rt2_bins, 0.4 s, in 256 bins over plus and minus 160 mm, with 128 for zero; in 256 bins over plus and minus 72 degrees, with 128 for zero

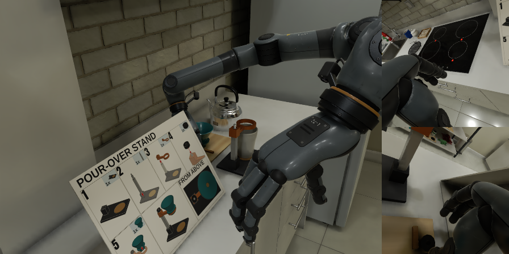R 545 -446 905, 1 -1 -100, -16 99 -1, 50, tips 17 14 123, 27 80 125, 6 80 125, -16 80 121. L 574 194 1182, 0 0 -100, -100 0 0, 96, tips 17 13 122, 29 -106 123, 6 -107 125, -18 -107 121. Base. Camera 756 472 1466, -20 -87 -45, -97 25 -5

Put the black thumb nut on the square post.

0 130 124 99 128 128 128 144 128 133 128 128 124 128 128 125 128 128 126 128 128 128 128 128 128 128 0 128 128 128 128 128 128 128 128 128 128 128 128 128 128 128
